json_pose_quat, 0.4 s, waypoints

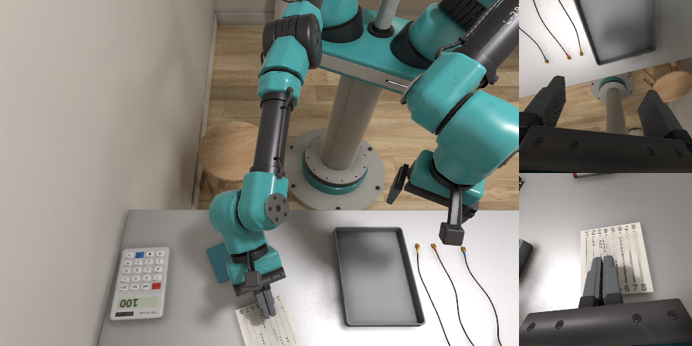R 940 39 42, 55 60 -57, 74 -68 0, 1. L 696 219 193, 0 0 -100, 0 -100 0, 94. Camera 1072 81 712, -50 -23 -84, -44 90 1
{"right": {"position": [0.940, 0.039, 0.042], "rotation": [0.187, -0.812, -0.356, -0.422], "gripper": 0.001}, "left": {"position": [0.696, 0.219, 0.193], "rotation": [0.000, 1.000, 0.000, 0.000], "gripper": 0.094}}

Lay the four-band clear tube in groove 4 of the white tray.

{"right": {"position": [0.945, 0.043, 0.038], "rotation": [0.179, -0.818, -0.342, -0.426], "gripper": 0.005}}
